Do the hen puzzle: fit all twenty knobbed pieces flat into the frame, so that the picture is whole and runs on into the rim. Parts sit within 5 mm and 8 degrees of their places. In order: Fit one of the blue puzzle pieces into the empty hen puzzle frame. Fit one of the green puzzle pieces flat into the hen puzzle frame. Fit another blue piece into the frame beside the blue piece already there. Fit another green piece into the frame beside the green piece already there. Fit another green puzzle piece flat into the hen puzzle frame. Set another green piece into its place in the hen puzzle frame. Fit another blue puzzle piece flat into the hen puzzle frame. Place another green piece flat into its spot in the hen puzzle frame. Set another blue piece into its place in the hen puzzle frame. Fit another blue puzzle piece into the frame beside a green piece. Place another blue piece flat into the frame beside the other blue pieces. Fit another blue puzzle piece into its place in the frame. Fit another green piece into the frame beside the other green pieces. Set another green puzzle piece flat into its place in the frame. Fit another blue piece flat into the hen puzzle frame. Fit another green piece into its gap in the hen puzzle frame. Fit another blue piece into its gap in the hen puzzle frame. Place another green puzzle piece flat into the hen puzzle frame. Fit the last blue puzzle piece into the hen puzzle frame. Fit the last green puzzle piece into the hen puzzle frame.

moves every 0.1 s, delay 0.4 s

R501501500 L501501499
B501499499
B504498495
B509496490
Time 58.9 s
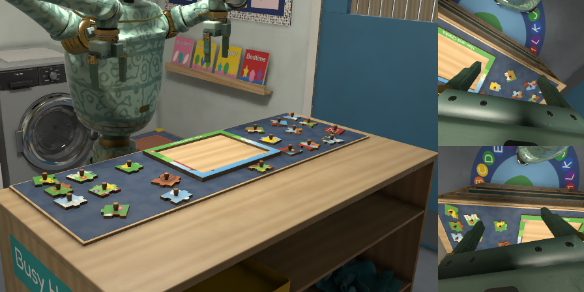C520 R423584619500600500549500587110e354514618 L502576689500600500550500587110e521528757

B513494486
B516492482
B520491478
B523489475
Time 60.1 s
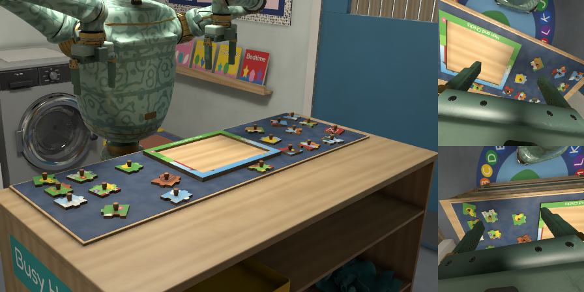C520 R416584596500600500563500577110e347514608 L505576651500600500564500577110e535528717

B517492481
B514494485
B510496489
B505497494
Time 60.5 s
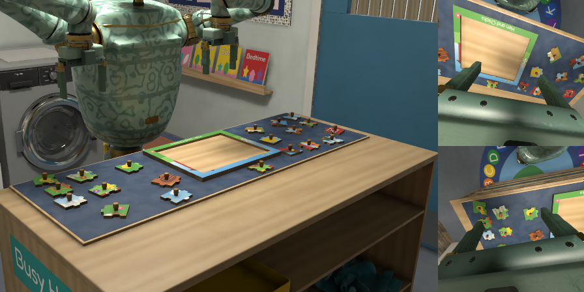C520 R411584586500600500569500572110e343514603 L505576634500600501570500572110e540528697

hold
hold
hold
hold
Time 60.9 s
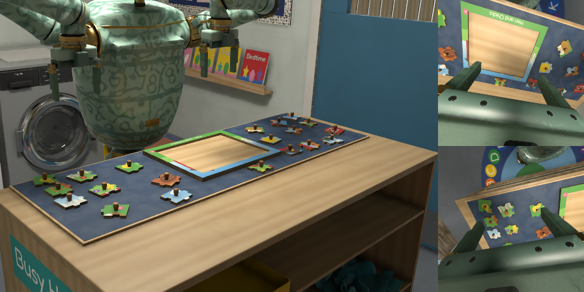C520 R409584581499600500572500570110e342514601 L504577627500600501572500569110e541528689

hold
hold
hold
L501501500500498500500
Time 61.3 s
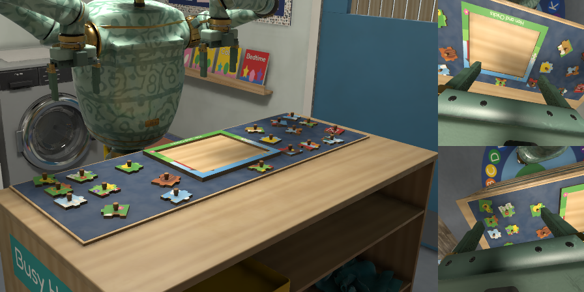C520 R409584582499600500572500570110e341514601 L504576627500600500572500569110e541528688

L504502500500495500500
L509503500500487500500
L516504499500479500500
L522506498500470500500
L527507498500463500500
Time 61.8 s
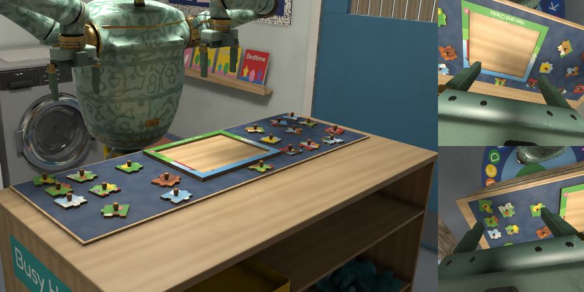C520 R409584581500600500572500570110e341514601 L505577627500600500570500572110e541528689

L530507498500459500500
L531507498500458500500
L531508498500458500500
L531508497500458500500
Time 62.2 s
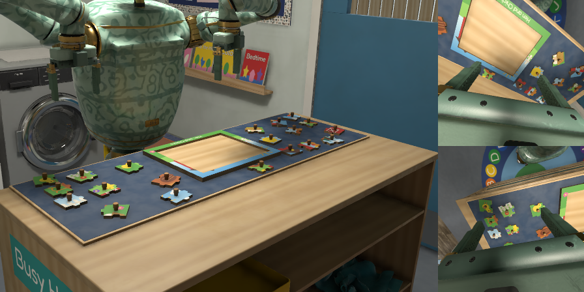C520 R409584582500600500572500570110e341514601 L512578626500600501541500591110e543530690

L531507497499457500500
L531507497499458499500e506512504
L531508498500458499500
L530508497500458500500
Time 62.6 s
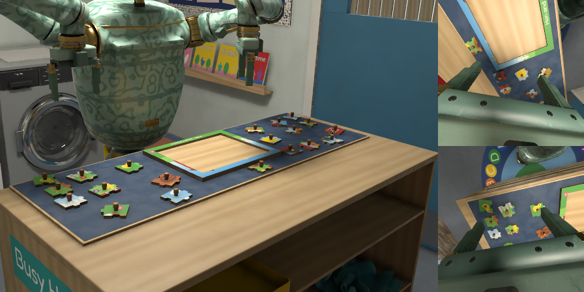C520 R409584582500600500572500570110e341514601 L527581626499600501471499596110e547534695

L530507497500458500500
L531507498500458500500
L531507498500457499500
L531507497500458499500
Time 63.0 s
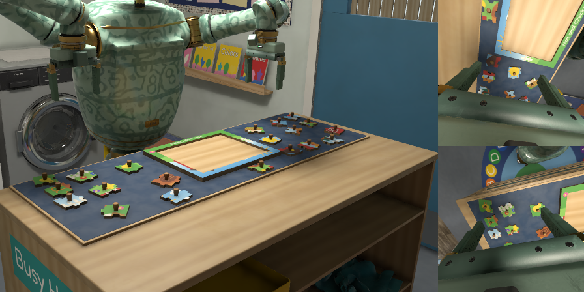C520 R409584582500600500572500570110e341514601 L541584625499600500419500559110e549539696

L530507497500459500500
L528507498499461500500
L524506498499467499500
L519505499500474499500
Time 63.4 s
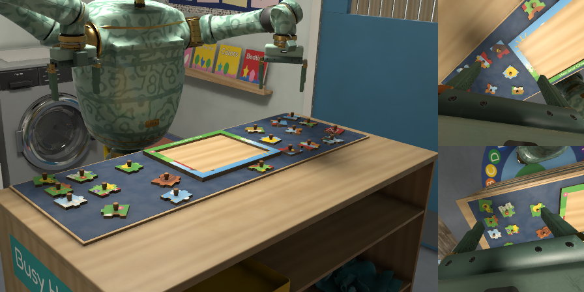C520 R409584582500600500572500570110e341514601 L554587624500600500400500499110e550542696

L511504499500484499500
L505502500500492500500
L502501500
hold
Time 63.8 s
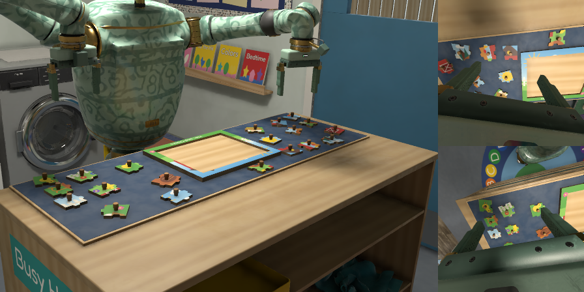C520 R409584582499600500572500570110e341514601 L565589624500600500413500451110e549544694

hold
hold
hold
hold
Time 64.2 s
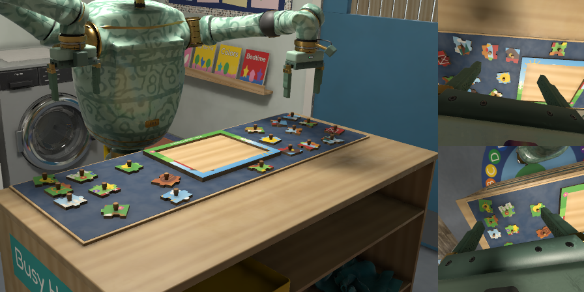C520 R409584581499600500572500570110e341514601 L567590623500600500417500444110e549545693

hold
L499501501
hold
L500501501
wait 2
R499501499500502500500
R498501497500506498500
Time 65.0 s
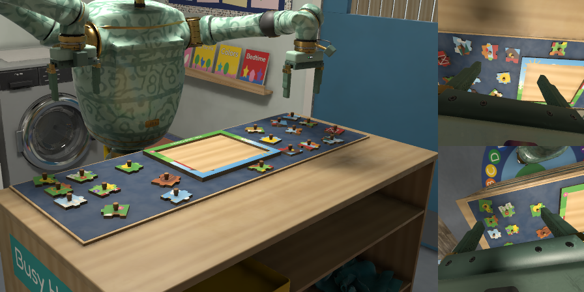C520 R409584582499600500572500570110e341514601 L566590624500600500417500445110e549545693

R497500493500511497500e491511499
R496501489501516496500e488518496
R495502486502522494500e486523497
R494504484503526493500e485528497
R495506482504530493500e486533494
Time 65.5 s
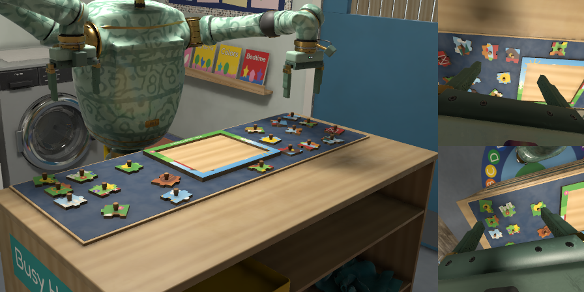C520 R409584581501600500574500567110e341514602 L567590624500600500417500445110e549545693

R497508481506533494500e489537490
R499511480508534494500e493540487
R504514480510535495500e498541483
R509516481511535497500e506540478
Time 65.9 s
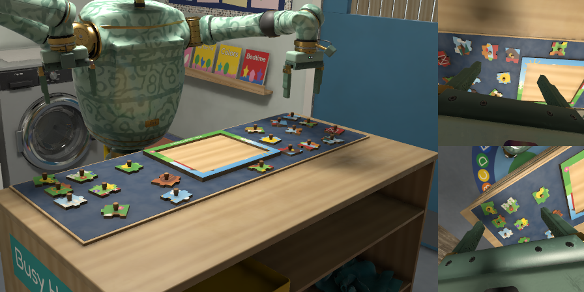C520 R407585574511599502593489535110e333528599 L566590624500600500417500445110e549545693

R514516482512535500500e512537475
R520515483512534502500e517531473
R524513484511532504500e524526472
R526509485509530506500e528521471
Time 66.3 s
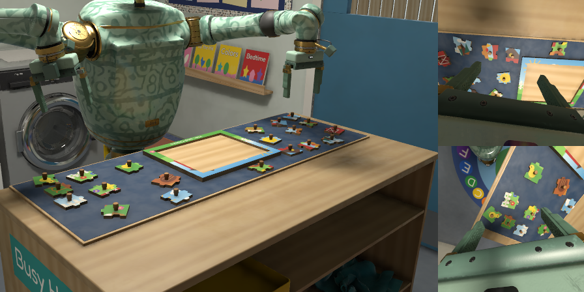C520 R408589565521597507596480482110e333545592 L566590624500600500417500445110e549545693

R527506486507529508500e531511473 Le501505500
R526501486504527510500e532501475
R526496485501528511500e535494476
R523493486499526511500e531489481
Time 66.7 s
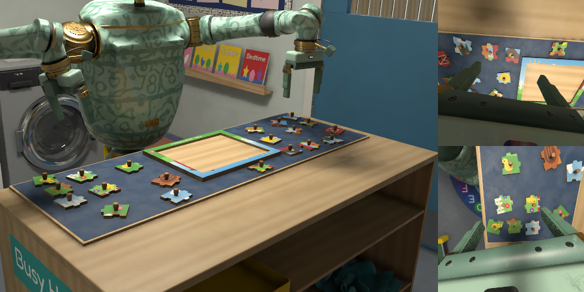C520 R416594559522597513580490440110e340555583 L566590624500600500417500445110e549545693

R518492489497523510500e526488486
R514490489496520508500e524486489
R511490491495516507500e520486492
R508491493495513506500e514489495
